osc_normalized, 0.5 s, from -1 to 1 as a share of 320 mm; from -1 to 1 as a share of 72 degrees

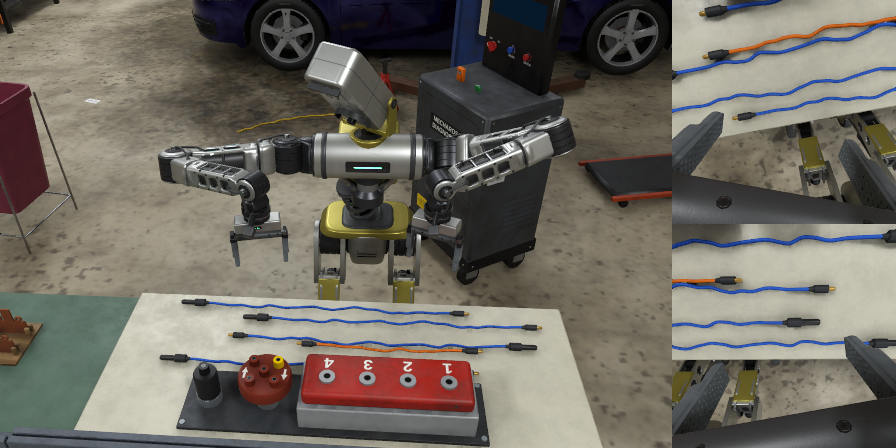R 323 -262 229, 7 1 -100, 20 -98 0, 110. L 305 168 228, 6 -3 -100, -42 -91 0, 110. Base. Camera 1490 17 1185, -81 -6 -58, -6 100 -2

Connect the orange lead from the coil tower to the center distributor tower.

[0.017, 0.038, -0.025, -0.030, 0.020, 0.070, -0.27, 0.023, 0.025, -0.025, 0.030, 0.019, -0.062, -0.27, 0.000, 0.000, 0.000]
